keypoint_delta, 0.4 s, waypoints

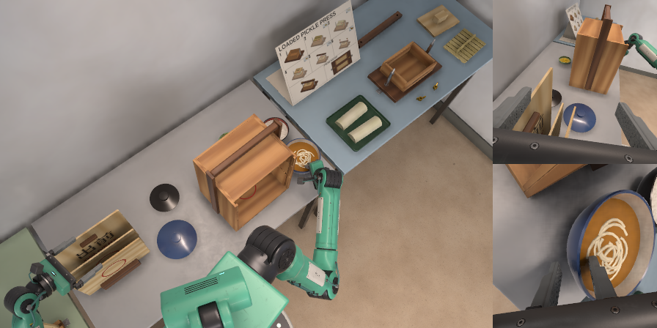R 272 1705 706, -23 84 50, -31 -54 78, 36. L -473 1361 292, 61 36 70, 75 2 -66, 110. Base. Camera 1765, 1 92 40, 100 -1 0

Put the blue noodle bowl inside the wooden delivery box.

R499500500498496506503504495 L500500500500500500500500500
